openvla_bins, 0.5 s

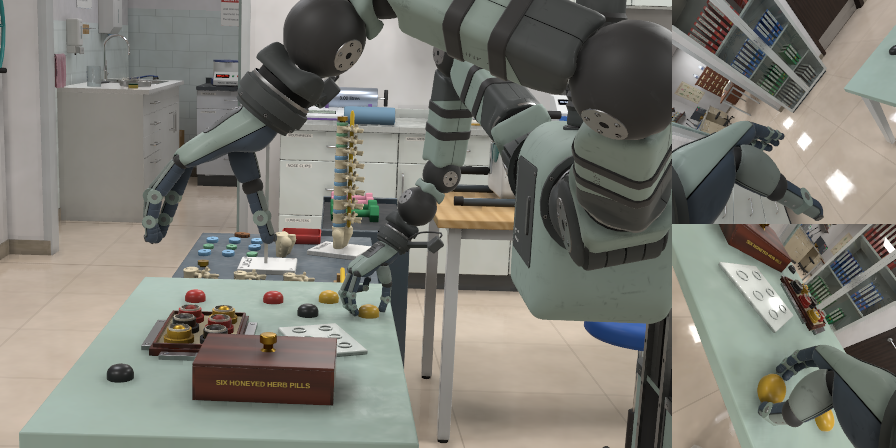R 57 148 1701, -2 98 18, -94 5 -35, 41, tips 13 12 104, 20 66 105, 5 66 105, -8 33 55. L -111 6 861, -3 98 19, 100 4 -3, 81, tips 13 10 103, 18 -89 104, 3 -89 105, -11 -90 102. Base. Camera 482, 3 -98 -19

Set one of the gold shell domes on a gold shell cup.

127 112 124 128 129 129 58 128 127 128 127 127 128 128 126 128 128 128 128 128 128 128 128 128 128 255 128 128 128 128 128 128 128 128 128 128 128 128 128 128 128
